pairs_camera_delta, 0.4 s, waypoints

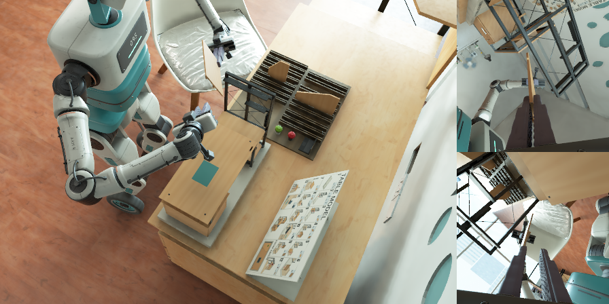R -85 -142 1311, 11 -48 87, -88 36 31, 22. L -44 -349 1568, -6 68 -73, 95 -19 -26, 4. Base. Camera 1457, 3 -47 -88

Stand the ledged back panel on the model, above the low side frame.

R: position x=-32 y=+22 z=+40 rotation rx=+14.8 ry=-16.1 rz=+19.9 | L: position x=-53 y=+83 z=-27 rotation rx=+1.4 ry=-11.4 rz=+14.5 grip=-4
